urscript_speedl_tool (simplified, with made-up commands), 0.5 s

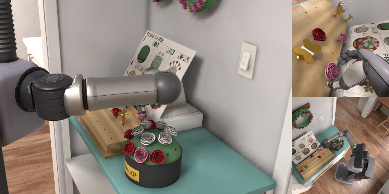R 0 570 1212, 0 100 0, -20 0 98, 51, tips 13 7 104, 20 71 105, 5 72 105, -8 34 55. Base. Camera 1503, 1 39 92, 100 -3 0

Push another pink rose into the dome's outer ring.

speedl(in_tool([0.001, 0.000, 0.016, 0.01, 0.01, 0.00]), a=5)
rq_move(147)
set_thumb([0.000, 0.013, 0.000])
set_index([0.000, -0.016, 0.000])
set_middle([0.000, -0.016, 0.000])
set_ring([0.000, 0.000, 0.000])
set_base([0.000, 0.000, 0.000])
